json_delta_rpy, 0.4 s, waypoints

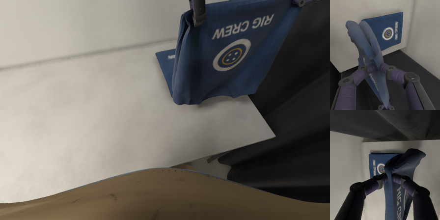R 471 -296 423, 48 2 -88, -86 -21 -47, 1, tips 0 0 144, 0 18 145. L 406 -59 421, 51 -22 -83, 86 21 47, 2, tips 0 -3 143, 0 -21 145. Base. Head 0 60. Camera 87 -1 557, 49 0 -87, 0 -100 0

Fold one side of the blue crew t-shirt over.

{"right": {"position": {"x": -0.6, "y": -1.2, "z": -0.4}, "rotation": {"roll": -0.3, "pitch": 0.0, "yaw": 0.7}, "grip": 0.00, "thumb": {"thumb_x": 0.0, "thumb_y": 25.7, "thumb_z": -18.7}, "index": {"index_x": 0.0, "index_y": -38.4, "index_z": -22.7}}, "left": {"position": {"x": -0.5, "y": -1.3, "z": 0.3}, "rotation": {"roll": -0.1, "pitch": 0.4, "yaw": 0.5}, "grip": 0.00, "thumb": {"thumb_x": 0.0, "thumb_y": -22.5, "thumb_z": -16.5}, "index": {"index_x": 0.0, "index_y": 39.8, "index_z": -22.3}}, "base": {"forward": 0.0, "left": -0.1, "turn_left": 0.0}}
